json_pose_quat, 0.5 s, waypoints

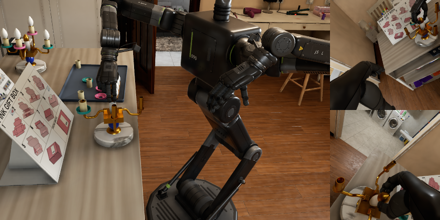R 425 -75 1046, 0 -1 -100, 52 86 -1, 19, tips 15 30 124, 24 64 125, 6 65 125, -10 41 57, -22 41 52. L 236 342 1183, 1 0 -100, -94 34 -1, 96, tips 15 12 123, 21 -106 124, 4 -106 125, -13 -107 122, -28 -104 102. Base. Camera 857 911 1652, -48 -70 -52, -84 54 5
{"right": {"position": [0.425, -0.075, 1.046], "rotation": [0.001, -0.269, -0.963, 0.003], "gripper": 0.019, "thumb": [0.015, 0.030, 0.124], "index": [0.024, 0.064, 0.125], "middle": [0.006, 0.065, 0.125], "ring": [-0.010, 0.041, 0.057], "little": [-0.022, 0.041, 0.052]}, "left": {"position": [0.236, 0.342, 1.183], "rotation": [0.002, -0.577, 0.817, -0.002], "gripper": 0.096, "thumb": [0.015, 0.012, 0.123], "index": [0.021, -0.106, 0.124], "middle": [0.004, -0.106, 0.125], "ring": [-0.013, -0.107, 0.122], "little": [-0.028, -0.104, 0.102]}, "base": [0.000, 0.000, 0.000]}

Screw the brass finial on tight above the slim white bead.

{"right": {"position": [0.425, -0.076, 1.045], "rotation": [0.001, -0.636, -0.772, 0.005], "gripper": 0.005, "thumb": [0.016, 0.041, 0.121], "index": [0.023, 0.058, 0.123], "middle": [0.006, 0.059, 0.123], "ring": [-0.010, 0.042, 0.056], "little": [-0.022, 0.042, 0.051]}}
